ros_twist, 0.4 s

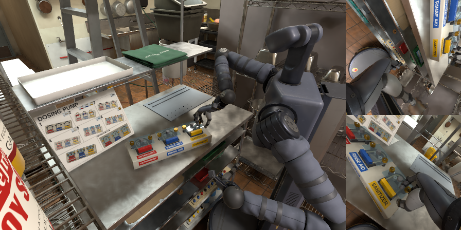R 390 -51 103, 4 13 -99, 97 -24 1, 38, tips 15 25 124, 24 69 125, 8 87 126, -13 63 120, -21 39 59. L 192 175 51, -13 -99 -5, -51 3 86, 96, tips 15 12 123, 21 -106 124, 4 -106 125, -13 -107 122, -28 -104 102. Base. Camera 169 838 771, 34 -76 -56, -92 -40 -1

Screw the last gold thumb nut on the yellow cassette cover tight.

right_twist: {linear: {x: 0.012, y: 0.013, z: 0.000}, angular: {x: 0.02, y: 0.00, z: -0.47}}
right_gripper: {position: 0.024}
right_thumb: {thumb_x: 0.000, thumb_y: 0.000, thumb_z: 0.000}
right_index: {index_x: 0.000, index_y: 0.000, index_z: 0.000}
right_middle: {middle_x: 0.000, middle_y: 0.000, middle_z: 0.000}
right_ring: {ring_x: 0.005, ring_y: 0.004, ring_z: 0.000}
right_little: {little_x: 0.000, little_y: 0.000, little_z: 0.000}
left_twist: {linear: {x: 0.000, y: 0.000, z: 0.000}, angular: {x: 0.00, y: 0.00, z: 0.00}}
left_gripper: {position: 0.096}
left_thumb: {thumb_x: 0.000, thumb_y: 0.000, thumb_z: 0.000}
left_index: {index_x: 0.000, index_y: 0.000, index_z: 0.000}
left_middle: {middle_x: 0.000, middle_y: 0.000, middle_z: 0.000}
left_ring: {ring_x: 0.000, ring_y: 0.000, ring_z: 0.000}
left_little: {little_x: 0.000, little_y: 0.000, little_z: 0.000}
cmd_vel: {linear: {x: 0.000, y: 0.000}, angular: {z: 0.000}}
